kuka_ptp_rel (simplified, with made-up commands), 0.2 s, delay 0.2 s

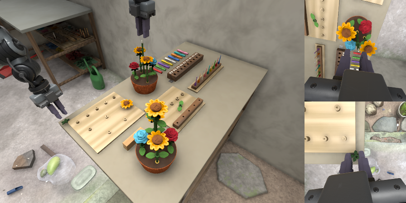R joints 3 56 -84 76 5 -9 46, 158 -376 65, 22 19 -96, 64 -77 0, 17. L joints 5 31 -98 125 18 -93 20, 47 34 304, 0 -1 -100, -86 -51 0, 23. Torso joints 783. Base. Camera 723 -150 601, -67 22 -71, 32 95 -2

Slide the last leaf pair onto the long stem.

L: PTP_REL {A1 -10.87, A2 -1.19, A3 15.67, A4 -4.66, A5 1.96, A6 5.58, A7 -11.83}
L: GRIP(27.5)
